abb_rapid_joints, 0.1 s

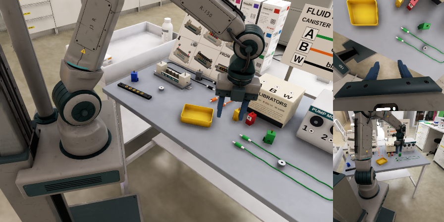R joints -20 19 -42 108 15 59 -94, 495 -114 180, -1 0 -100, 92 -40 0, 52. Torso joints 535. Base. Camera 163 -617 637, 20 75 -62, 97 -23 4
MoveAbsJ [-20.2,19.3,-42.2,107.8,14.7,58.7,-94.3], vmax, fine, tool0;
g_MoveTo 52.2;
Set_torso [534.8];
Set_base [0.0,0.0,0.0];

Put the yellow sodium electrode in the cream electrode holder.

MoveAbsJ [-19.9,24.2,-36.3,103.5,17.0,57.8,-100.4], vmax, fine, tool0;
Set_base [0.2,0.0,0.0];
